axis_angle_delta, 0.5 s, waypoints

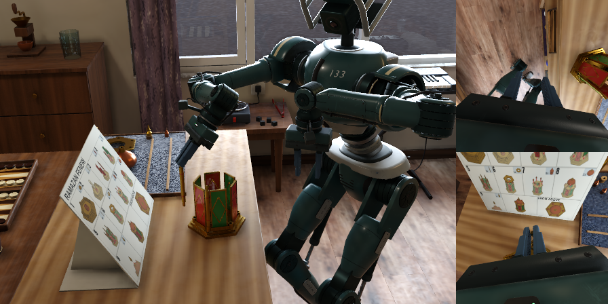R 574 -59 202, 62 -13 -77, -20 -98 1, 7. L 338 192 197, 0 0 -100, 60 -80 0, 40. Base. Camera 1233 1194 880, -49 -76 -42, -83 56 -3

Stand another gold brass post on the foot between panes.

right position: -0.7 2.4 -2.3; rotation: -0.04 -0.32 0.95 0.6; gripper: 0.0
left position: 0.0 0.0 0.0
base: 0.0 0.0 0.0
